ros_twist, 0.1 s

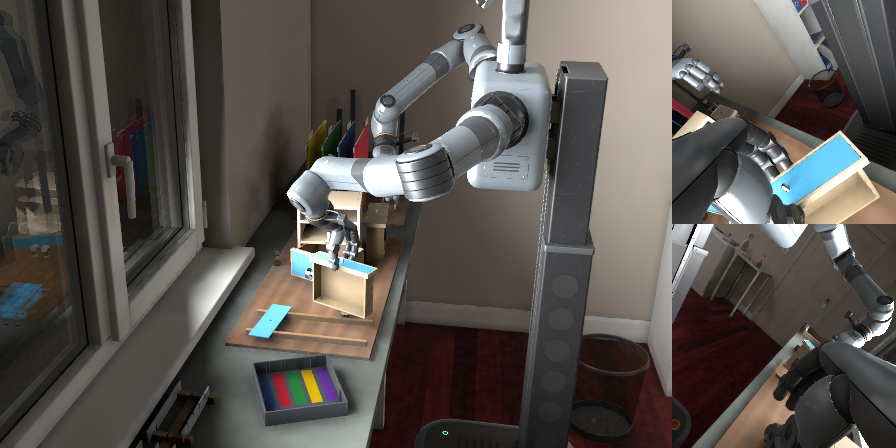R 331 -168 217, -5 25 -97, -17 95 26, 25, tips 17 26 124, 25 67 125, 6 67 125, -13 40 66. L 400 201 180, -1 0 -100, 41 91 -1, 35, tips 16 -22 123, 26 -73 124, 6 -73 124, -13 -42 57. Base. Camera 99 1905 967, 17 -91 -37, -98 -18 1

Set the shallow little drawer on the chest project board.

right_twist: {linear: {x: 0.000, y: 0.000, z: 0.000}, angular: {x: 0.00, y: 0.00, z: 0.00}}
right_gripper: {position: 0.025}
right_thumb: {thumb_x: 0.000, thumb_y: 0.000, thumb_z: 0.000}
right_index: {index_x: 0.000, index_y: 0.000, index_z: 0.000}
right_middle: {middle_x: 0.000, middle_y: 0.000, middle_z: 0.000}
right_ring: {ring_x: 0.000, ring_y: 0.000, ring_z: 0.000}
left_twist: {linear: {x: 0.018, y: 0.090, z: -0.067}, angular: {x: -0.01, y: 0.02, z: 1.04}}
left_gripper: {position: 0.020}
left_thumb: {thumb_x: 0.000, thumb_y: 0.000, thumb_z: 0.000}
left_index: {index_x: 0.000, index_y: 0.000, index_z: 0.000}
left_middle: {middle_x: 0.000, middle_y: 0.000, middle_z: 0.000}
left_ring: {ring_x: 0.000, ring_y: 0.000, ring_z: 0.000}
cmd_vel: {linear: {x: 0.000, y: 0.000}, angular: {z: 0.00}}
